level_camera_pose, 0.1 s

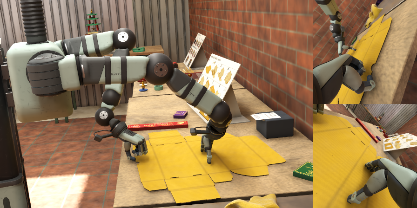R 137 524 1267, -12 99 4, -6 -5 100, 81, tips 12 -12 102, 18 89 104, 3 90 105, -11 90 102. L -98 530 1279, 19 98 -7, -91 20 36, 0, tips 17 -21 93, 17 -28 64, 5 -36 62, -9 -34 56. Base. Camera 537, -2 25 97, 100 7 0
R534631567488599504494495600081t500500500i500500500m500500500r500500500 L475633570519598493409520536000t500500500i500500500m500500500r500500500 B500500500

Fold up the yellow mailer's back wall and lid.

R534635566486599501494498600074t499508502m497492503 L477629570519598493409521536000t498497498m499500500
